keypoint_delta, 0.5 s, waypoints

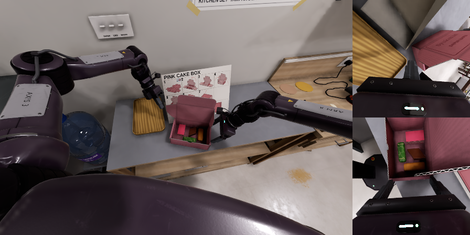R 199 561 304, -42 91 7, 18 0 98, 99. L -87 513 442, 41 87 -29, 71 -50 -50, 0. Base. Head 13 54. Camera 655, 0 82 58, 100 0 0

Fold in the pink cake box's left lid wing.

R501522497500501503504499502 L520498496499500500499500501 B500500500
